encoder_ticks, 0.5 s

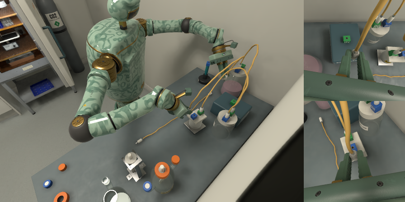R joints 91 79 -79 127 99 -59 25, 495 -261 200, 52 44 -73, 65 -76 0, 14. L joints 100 21 -80 80 100 -67 29, 648 -9 242, 42 -52 -74, -77 -64 2, 14. Torso joints 270. Base. Camera 501 -733 772, -25 63 -74, 95 30 -6
3085,2952,1149,3492,3175,1380,2330,14,3185,2288,1134,2956,3191,1281,2373,14,270,0,0,2048

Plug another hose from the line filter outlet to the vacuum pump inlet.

3034,2876,1129,3467,3029,1447,2401,0,3096,2120,1142,2668,3077,1424,2256,0,270,0,0,2048
